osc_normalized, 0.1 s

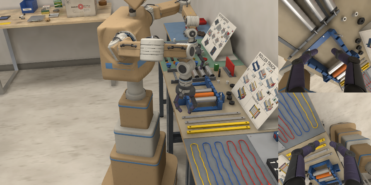R 342 -327 185, 0 0 -100, -98 18 0, 27, tips 0 -22 146, 0 21 147. L 354 279 127, 20 -10 -97, 91 -34 23, 37, tips 0 27 146, 0 -27 146. Base. Camera 458 -1535 995, -23 83 -50, 97 24 -5

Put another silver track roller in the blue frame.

[0.000, 0.000, 0.000, 0.000, 0.000, 0.000, 0.57, 0.000, 0.000, 0.000, 0.000, 0.000, 0.000, -0.029, 0.153, -0.001, 0.006, -0.009, 0.204, 0.41, 0.000, 0.000, 0.000, 0.000, 0.000, 0.000, 0.000, 0.000, 0.000]
